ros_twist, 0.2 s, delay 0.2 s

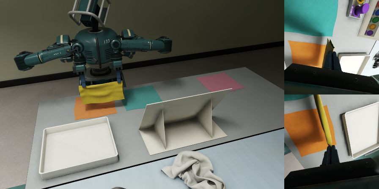R 387 -107 186, 26 0 -97, 97 -1 26, 2. L 390 93 188, 26 0 -97, 97 -2 26, 2. Base. Camera 1550 -13 807, -83 17 -53, 22 98 -2

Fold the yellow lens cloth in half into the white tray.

right_twist: {linear: {x: 0.000, y: 0.000, z: 0.000}, angular: {x: 0.00, y: 0.00, z: 0.00}}
right_gripper: {position: 0.001}
left_twist: {linear: {x: 0.000, y: 0.000, z: 0.000}, angular: {x: 0.00, y: 0.00, z: 0.00}}
left_gripper: {position: 0.000}
cmd_vel: {linear: {x: 0.017, y: -0.130}, angular: {z: 0.00}}
